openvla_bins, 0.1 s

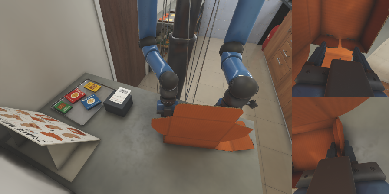R 99 137 636, 2 92 40, -99 -4 14, 24. L 317 122 594, 1 69 73, 12 -72 68, 75. Base. Camera 610, -2 -68 -73

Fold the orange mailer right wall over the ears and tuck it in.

128 130 131 128 127 128 51 128 128 128 128 128 128 203 128 128 128
